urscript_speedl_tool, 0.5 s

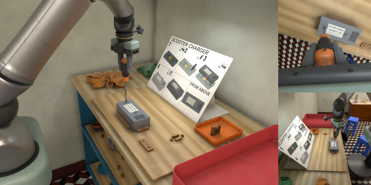R -55 362 929, 0 100 0, 78 0 -62, 32. Camera 1391, 0 45 89, 100 -1 0

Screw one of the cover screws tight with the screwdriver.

speedl(in_tool([0.001, -0.003, 0.002, 0.00, -0.01, 2.04]), a=5)
rq_move(204)
